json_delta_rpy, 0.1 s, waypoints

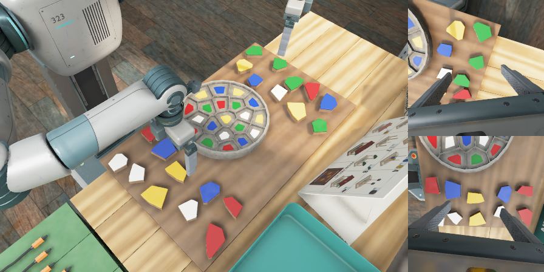R 563 -51 153, 0 0 -100, 100 -10 0, 128. L 505 519 153, 0 0 -100, -42 91 0, 128. Base. Camera 907 -286 879, -38 38 -84, 71 70 0

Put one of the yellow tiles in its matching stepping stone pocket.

{"right": {"position": {"x": 0.4, "y": 0.3, "z": -3.9}, "rotation": {"roll": 0.1, "pitch": 0.2, "yaw": 0.3}, "grip": 0.69}, "left": {"position": {"x": 0.4, "y": 0.4, "z": -4.4}, "rotation": {"roll": -0.3, "pitch": 0.0, "yaw": 0.1}, "grip": 0.69}}
